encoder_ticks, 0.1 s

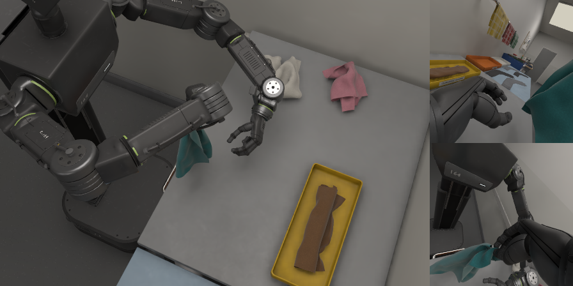R joints 114 24 -101 86 148 -80 -76, 438 -6 1206, 0 0 -100, -68 74 0, 0, tips 14 34 104, 19 46 105, 5 45 105, -9 36 47, -18 35 43. L joints 59 34 -72 66 141 -62 -16, 522 48 999, -64 -67 -38, -73 69 1, 22, tips 13 -23 104, 20 -57 105, 5 -57 105, -8 -34 56, -18 -33 50. Torso joints 794. Base. Camera 737 -531 2172, -20 42 -88, 91 42 -1
3349,2317,896,3022,3728,1133,1188,0,14,34,104,19,46,105,5,45,105,-9,36,47,-18,35,43,2715,2431,1233,2804,3656,1343,1867,22,13,-23,104,20,-57,105,5,-57,105,-8,-34,56,-18,-33,50,794,0,0,2048

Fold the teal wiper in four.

3377,2299,851,3008,3769,1127,1131,0,14,42,101,19,42,104,5,42,103,-9,36,47,-18,34,43,2702,2400,1240,2789,3659,1325,1862,22,13,-21,104,20,-56,105,5,-56,105,-8,-33,56,-18,-33,51,795,0,0,2048
